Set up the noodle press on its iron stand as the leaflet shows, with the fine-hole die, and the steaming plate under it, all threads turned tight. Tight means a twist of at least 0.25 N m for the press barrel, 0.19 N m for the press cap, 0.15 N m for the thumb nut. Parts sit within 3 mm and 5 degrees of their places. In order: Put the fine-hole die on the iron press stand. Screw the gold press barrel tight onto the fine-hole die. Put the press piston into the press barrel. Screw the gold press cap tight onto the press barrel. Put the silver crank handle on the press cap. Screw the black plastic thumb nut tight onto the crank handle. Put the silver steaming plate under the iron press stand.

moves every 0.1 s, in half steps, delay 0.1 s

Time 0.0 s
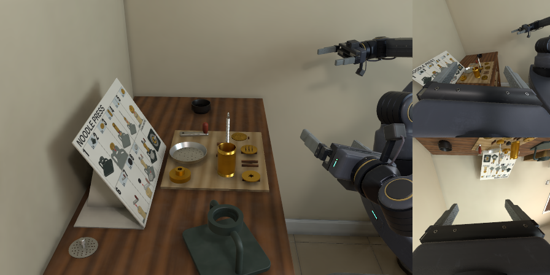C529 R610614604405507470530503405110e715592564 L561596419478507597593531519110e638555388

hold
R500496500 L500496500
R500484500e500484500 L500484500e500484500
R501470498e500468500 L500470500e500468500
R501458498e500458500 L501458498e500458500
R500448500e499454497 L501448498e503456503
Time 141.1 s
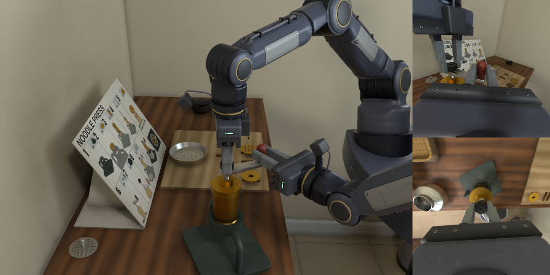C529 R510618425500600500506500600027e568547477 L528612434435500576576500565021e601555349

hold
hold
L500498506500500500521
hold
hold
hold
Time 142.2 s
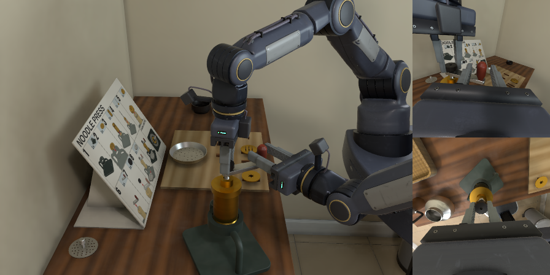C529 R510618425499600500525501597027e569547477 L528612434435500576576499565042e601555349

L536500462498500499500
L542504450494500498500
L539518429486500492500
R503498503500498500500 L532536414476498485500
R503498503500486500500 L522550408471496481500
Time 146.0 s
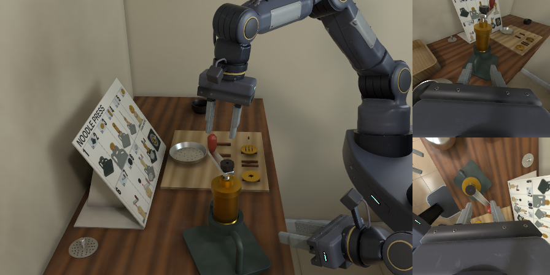C529 R506600436485599492406489531042e569539493 L540633393436541565573506568042e619542352

R476508609490514520500
R481528608498514512500
R487542608503514503500
R493554604504514500500
R494562600504514500500
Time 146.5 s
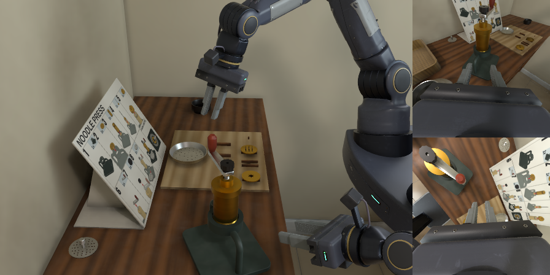C529 R500606465472595491412478543017e579530514 L540633393436541565573506568042e619542352

R497568593504516501500
R500576592504516501500
R502578586501516503500
R503580582501516503500
R505582579503514503500
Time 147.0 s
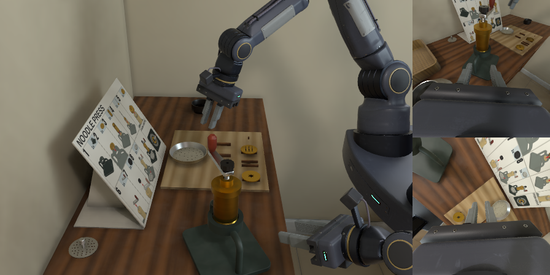C529 R500627490470595498420476555017e578530521 L540633393436541565573506568042e619542352

R503586576509516504500 L502498501
R503590578522518504500
R502588575532518506500
R501582566534516506500
R496568552528514506500
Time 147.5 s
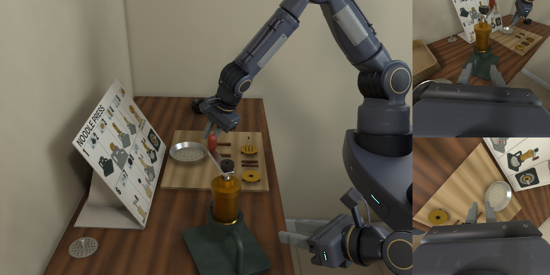C529 R500651511467593519430463561017e570536514 L540633393436541565573506568042e619542352

R492552538517510506500
R491538524509504505500
R495520513504502501500
hold
hold
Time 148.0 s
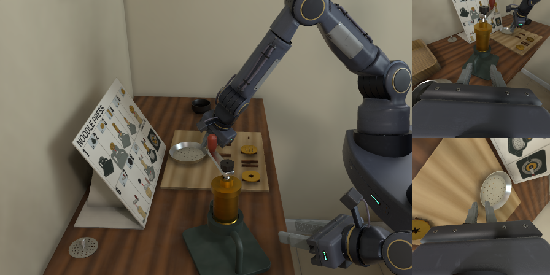C529 R498663518466589532435454561017e562545500 L540633393436541565573506568042e619542352

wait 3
R500500500
hold
R502500501
hold
hold
R495518509
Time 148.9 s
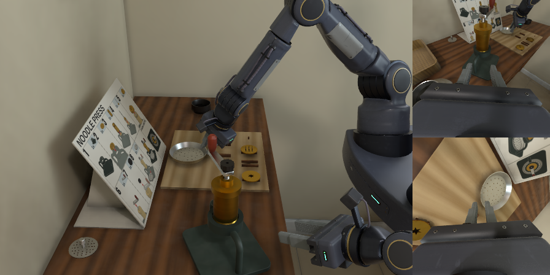C529 R498663518466589532435454561017e561545500 L540633393436541565573506568042e619542352

R487538517
R482548519499500502500
R485546518
R488534515
R494520511
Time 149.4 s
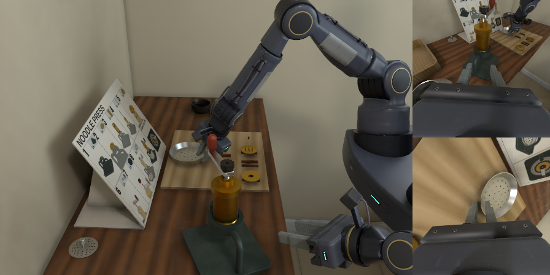C529 R494673522466588532436453561017e556553499 L540633393436541565573506568042e619542352

R499506504
R501500503
hold
R502498501500500500483
hold
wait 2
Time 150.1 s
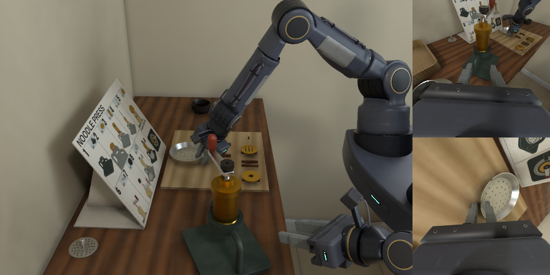C529 R493675523466588532436453561013e554556499 L540633393436541565573506568042e619542352

hold
hold
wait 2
R501482503
R504462500
R522442482494496500500
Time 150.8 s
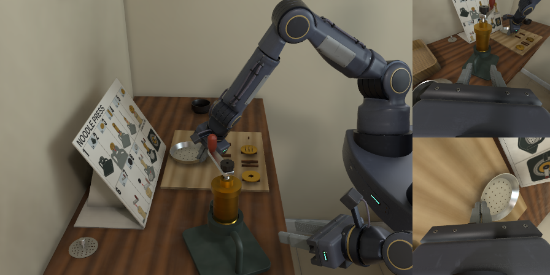C529 R493674523466588532436453561003e554555500 L540633393436541565573506568042e619542352

R540432462485492499500
R561438440474488496500
R574456423463486495500
R580464413468484494500
R579470410476484495500
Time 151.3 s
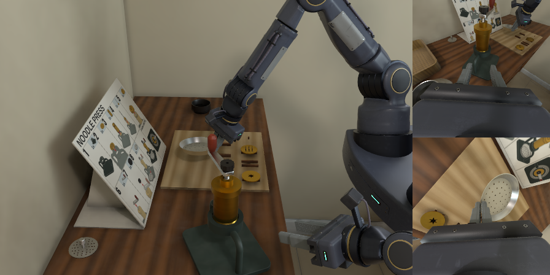C529 R505659510466593512430466563003e567538512 L540633393436541565573506568042e619542352

R577478409487486495500
R578482407495488496500
R575486409500488496500
R572492410500486496500
R569498406498484495500
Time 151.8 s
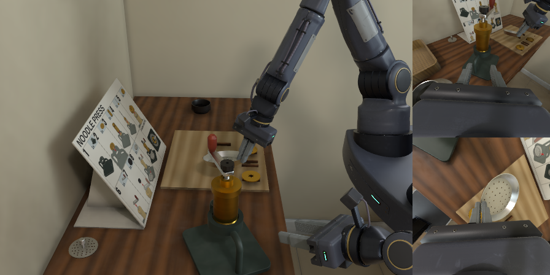C529 R526653485469595498421475556003e578530507 L540633393436541565573506568042e619542352

R566502403496486494500
R562508404495486496500
R556514401497486497500
R548524401507488503500e520520401
R538530405517490511500e538530369
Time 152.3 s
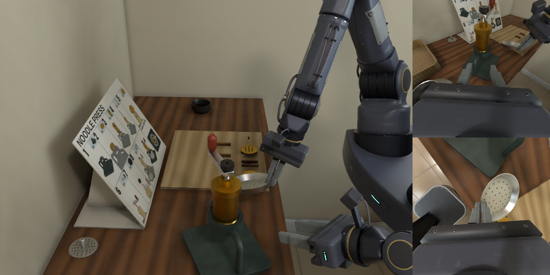C529 R544655455474596492413480544003e584531484 L540633393436541565573506568042e619542352

R524538407525492518500e552546355
R508544411528494521500e550566361
R491546422525496518500e533574389
R475540437518496515500e512568421
R467528458509496510500
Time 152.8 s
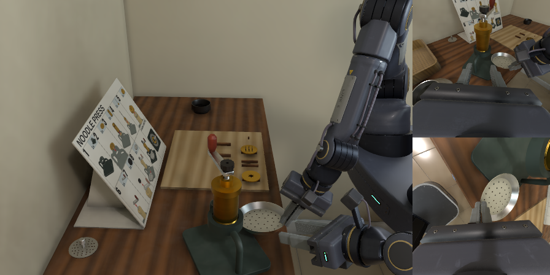C529 R546667431460591513415458532003e594547452 L540633393436541565573506568042e619542352

R467516475504496506500
R480506490
hold
hold
hold
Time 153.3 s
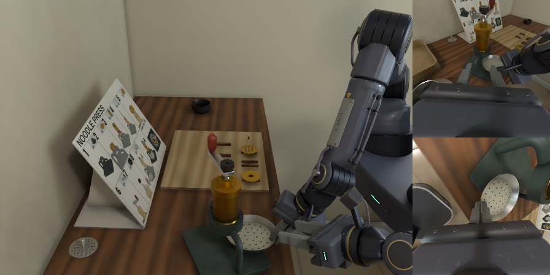C529 R540671426456589515416454528003e592552450 L540633393436541565573506568042e619542352

R484498496
R467500490502500501500
R456502486
R454502485
R458502486
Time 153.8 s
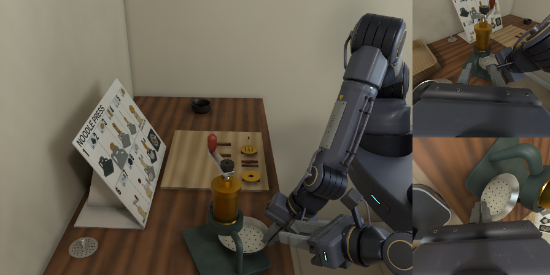C529 R534671424456589515416454528003e587554450 L540633393436541565573506568042e619542352

R466504487
R472506489
R477506493
R486504497
R496504500
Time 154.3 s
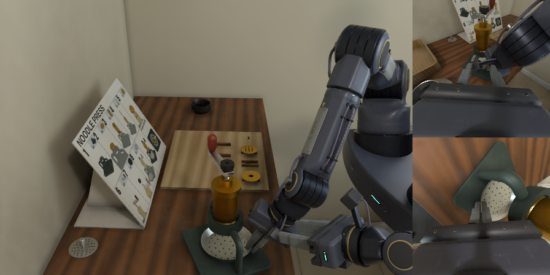C529 R525673420456589515416454528003e581560451 L540633393436541565573506568042e619542352

R500502500
hold
R501498503500498500500
R501498503
R501498503500500500500
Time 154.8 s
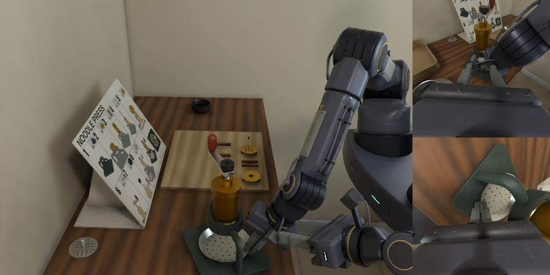C529 R524673420456588515416453527003e580561450 L540633393436541565573506568042e619542352

R501498503500500500511
hold
hold
hold
hold
hold
